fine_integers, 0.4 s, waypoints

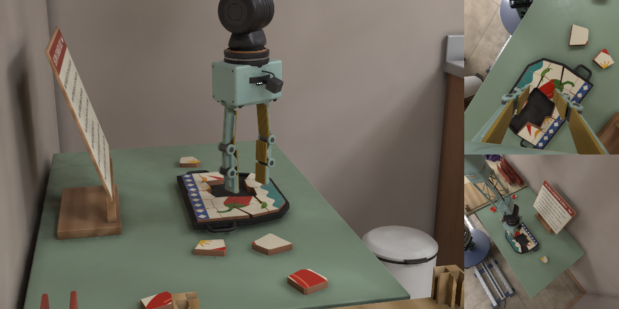R 602 97 70, 0 0 -100, 22 97 0, 68. Base. Camera -219 1145 539, 61 -74 -30, -77 -63 -1
60210,9745,7043,-3539,-31209,-1,6775,0,0,0

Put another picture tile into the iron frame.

60212,9738,7040,-3520,-31184,-16,6774,-704,572,-1
